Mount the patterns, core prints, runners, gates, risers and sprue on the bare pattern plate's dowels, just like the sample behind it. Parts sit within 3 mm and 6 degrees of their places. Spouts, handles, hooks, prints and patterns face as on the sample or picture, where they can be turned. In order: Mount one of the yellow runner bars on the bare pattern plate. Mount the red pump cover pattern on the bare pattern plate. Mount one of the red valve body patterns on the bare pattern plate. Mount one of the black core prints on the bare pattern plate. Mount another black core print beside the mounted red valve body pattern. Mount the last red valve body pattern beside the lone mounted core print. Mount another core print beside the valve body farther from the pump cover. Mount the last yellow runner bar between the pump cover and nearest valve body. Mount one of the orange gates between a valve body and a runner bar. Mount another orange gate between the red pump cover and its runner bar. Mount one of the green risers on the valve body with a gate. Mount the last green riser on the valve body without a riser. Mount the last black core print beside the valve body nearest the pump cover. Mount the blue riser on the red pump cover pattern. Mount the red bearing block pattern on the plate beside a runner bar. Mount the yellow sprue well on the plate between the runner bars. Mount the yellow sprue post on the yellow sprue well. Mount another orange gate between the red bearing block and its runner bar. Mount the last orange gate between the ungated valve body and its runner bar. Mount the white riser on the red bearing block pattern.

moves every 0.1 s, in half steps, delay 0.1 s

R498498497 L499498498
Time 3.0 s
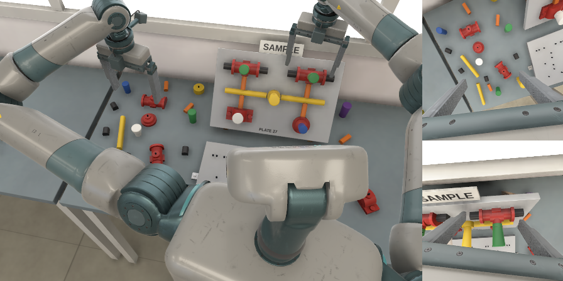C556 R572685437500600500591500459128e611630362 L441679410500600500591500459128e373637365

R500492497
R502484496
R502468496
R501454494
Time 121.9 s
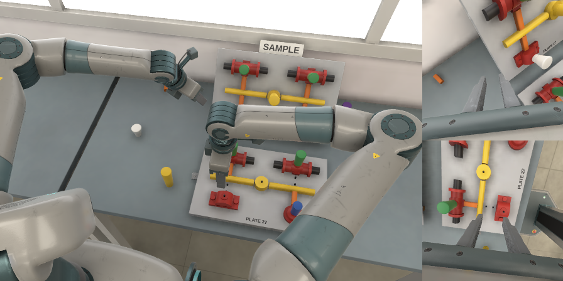C556 R497714360500600500479500402049e576635339 L481710435528589537580500440031e382628389

R397498523 L421500605497452502500
R397498523 L420506603498452501500
R396498521e406496561 L421522602498452501500
R397498523 L421542602498452501500
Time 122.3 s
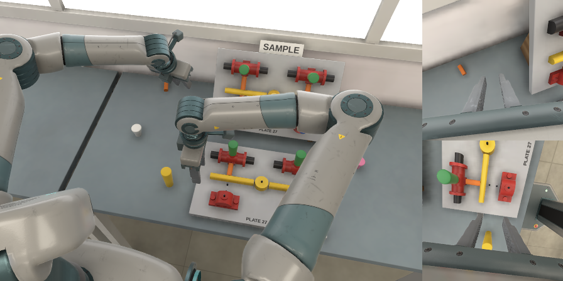C556 R480714364500600500479500402049e560635351 L468710453516590541594499465031e383629389

R403498521 L426560598497454502500
R413498518 L428574594497456502500
R428504514 L437582582498460501500
R447512510 L448584567500468500500e552572503
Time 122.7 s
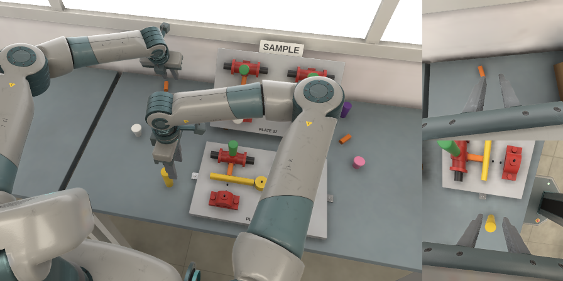C556 R464714368500600500479500402049e545635358 L455721470504591541600500491031e389640390

R466518505 L463574548501476502500
R484520502 L479558526
R494516499 L493538510
hold
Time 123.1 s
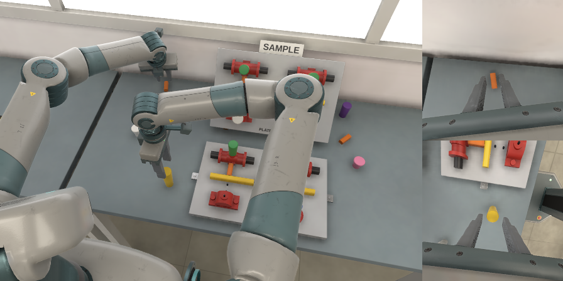C556 R458717369500600500479500402049e541637360 L449733478498592540600500504031e394648390

hold
hold
hold
hold
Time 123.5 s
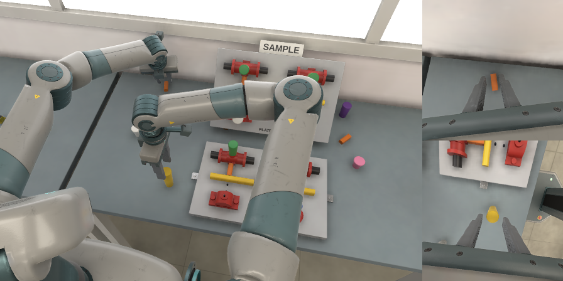C556 R458718369500600500479500402049e541638360 L449735478498591541600500504031e394648390

hold
R503500498 L502498496
hold
hold
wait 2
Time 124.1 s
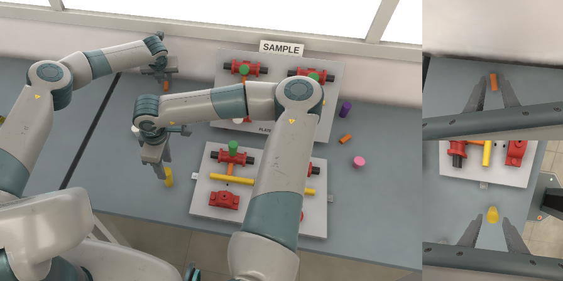C556 R458718369500600500479500402049e542638360 L449735478498591541600500504031e395649390

R502512496
R503526498
R503540498
R503544498
R500540497
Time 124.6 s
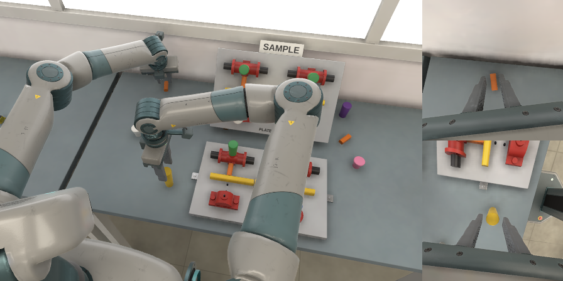C556 R459723369500600500479500402049e542642360 L449735478498591541600500504031e395649390

R500530497
R499518498500500500500
R500508497
hold
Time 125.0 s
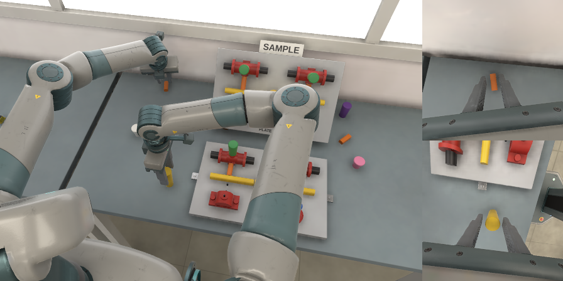C556 R459728369500600500479500402049e541645360 L449735478498591541600500504031e395649390

R500498497500500500460
R500498497500500500460
R500498497500500500460
R499498498500500500490
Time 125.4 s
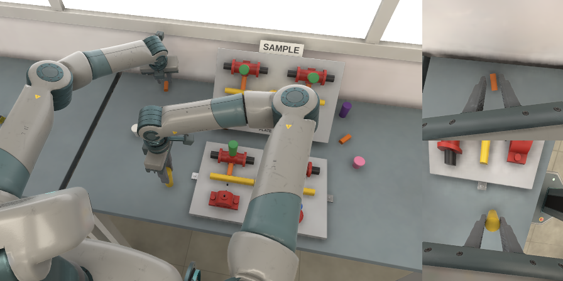C556 R459728369500600500479500402032e541645360 L449735478498591541600500504031e395649390

R499498498500500500490
R499498498500500500490
R500498497
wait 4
R500486497
R502470499
R509448498
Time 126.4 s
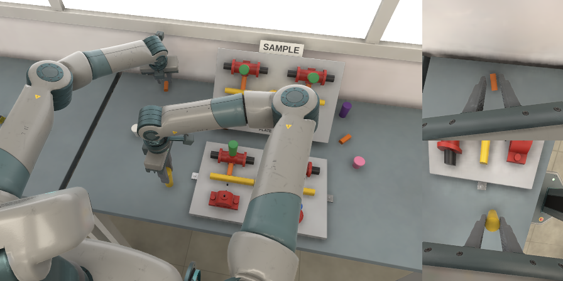C556 R459727369500600500479500402032e542644360 L449735478498591541600500504031e395649390

R519432496
R544426495
R571432491e569456465
R600450490e597466449
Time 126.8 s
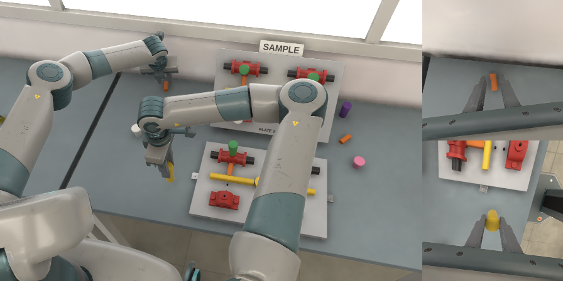C556 R463717369500600500479500402032e548636357 L449735478498591541600500504031e395649390

R620470487e609482438
R633486487e617492427
R638494487
R638498487
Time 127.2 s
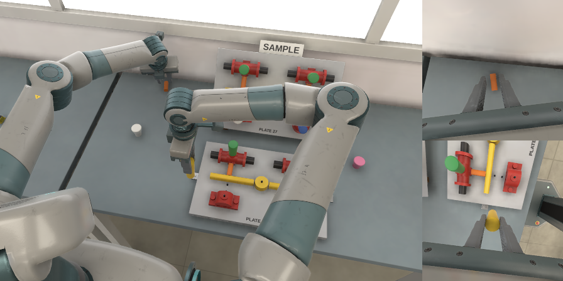C556 R483712367499600500479500402032e568633345 L449735478498591541600500504031e395649390

R636498485
R638498487
R635498486
R633498487e585504396
